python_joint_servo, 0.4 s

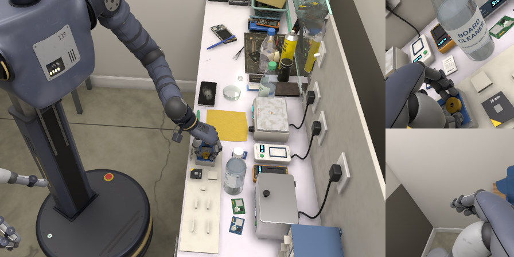R joints 59 105 -44 144 47 -63 140, 459 -372 500, 76 36 -54, 45 -89 3, 96, tips 15 -12 123, 21 106 124, 4 106 125, -13 107 122, -28 104 102. L joints 8 29 -35 109 -5 -82 67, 472 216 56, 0 -2 -100, -89 -46 1, 27, tips 15 -26 124, 24 -68 125, 6 -68 125, -10 -40 65, -22 -39 59. Torso joints 777. Base. Camera 896 -499 1097, -38 56 -74, 83 56 1
right.servo_j([1.030, 1.830, -0.768, 2.508, 0.814, -1.096, 2.444])
right.gripper.move(0.096)
right.move_thumb(0.015, -0.012, 0.123)
right.move_index(0.021, 0.106, 0.124)
right.move_middle(0.004, 0.106, 0.125)
right.move_ring(-0.013, 0.107, 0.122)
right.move_little(-0.028, 0.104, 0.102)
left.servo_j([0.139, 0.503, -0.607, 1.903, -0.086, -1.432, 1.175])
left.gripper.move(0.027)
left.move_thumb(0.015, -0.026, 0.124)
left.move_index(0.024, -0.068, 0.125)
left.move_middle(0.006, -0.068, 0.125)
left.move_ring(-0.010, -0.040, 0.065)
left.move_little(-0.022, -0.039, 0.059)
torso.move(0.777)
base.move(0.000, 0.000, 0.000)

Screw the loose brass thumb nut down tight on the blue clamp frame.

right.servo_j([1.029, 1.830, -0.770, 2.511, 0.809, -1.096, 2.448])
left.servo_j([0.224, 0.164, -0.504, 1.671, -0.406, -1.888, 1.635])
left.move_thumb(0.016, -0.027, 0.124)
left.move_index(0.024, -0.067, 0.125)
left.move_ring(-0.010, -0.040, 0.066)
left.move_little(-0.021, -0.039, 0.059)
torso.move(0.778)
